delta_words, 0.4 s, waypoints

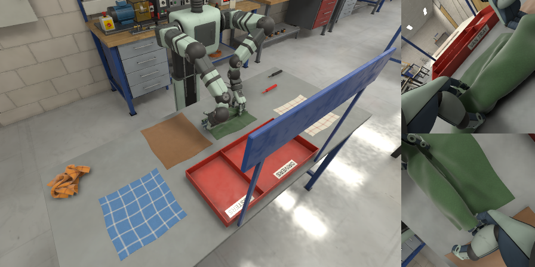R 19 716 806, -50 24 83, 13 97 -20, 40, tips 13 13 105, 17 65 105, 4 66 105, -10 66 102. L 197 751 907, -9 99 -6, -50 0 86, 39, tips 14 -9 104, 17 -77 107, 3 -43 107, -10 -54 102. Base. Camera 770, -1 72 69, 100 1 0

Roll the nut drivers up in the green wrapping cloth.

R left 8 near 6 tipaway 0 close 1t500500500i500500501r500500500 L down 1 tipaway 0 close 16t499488499i500502499m501508496r500501500
